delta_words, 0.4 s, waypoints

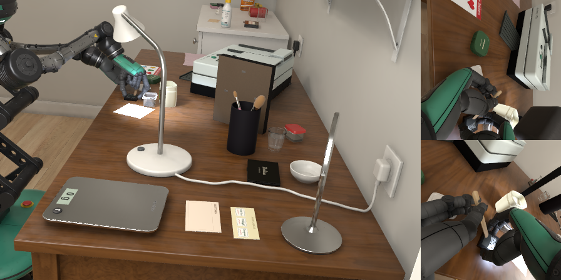R -211 514 1482, 0 100 -4, 100 -1 -10, 37, tips 15 18 124, 24 70 125, 6 70 125, -10 43 56, -22 42 51. L -198 463 1550, 88 3 -48, -34 -65 -67, 0, tips 15 -41 124, 24 -52 125, 6 -52 125, -11 -43 56, -22 -42 51. Base. Camera 529, 4 41 91, 100 -9 0

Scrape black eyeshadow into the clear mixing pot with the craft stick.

R down 4 near 1 tipaway 0 close 15t502523495i499490498m500491497r500499500l500500500 L left 2 up 6 near 18 tipaway 7 cw 3 tipright 3 open 1t498478490i496514493m500504497r500500500l501501501 B500500500
